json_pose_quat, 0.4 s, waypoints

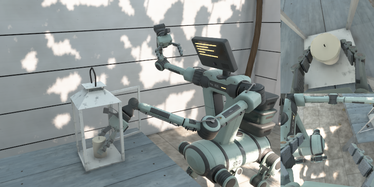R 306 -199 1103, 8 73 -68, 95 -27 -17, 116. L 854 79 802, 73 0 -68, 0 -100 0, 73. Camera 1078 1033 1340, -40 -87 -30, -91 42 -3
{"right": {"position": [0.306, -0.199, 1.103], "rotation": [0.300, -0.752, -0.524, -0.264], "gripper": 0.116}, "left": {"position": [0.854, 0.079, 0.802], "rotation": [0.000, 0.917, -0.002, 0.398], "gripper": 0.073}}

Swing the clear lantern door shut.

{"right": {"position": [0.329, -0.192, 1.092], "gripper": 0.076}, "left": {"position": [0.825, 0.079, 0.805], "rotation": [0.002, 0.917, -0.003, 0.399]}}
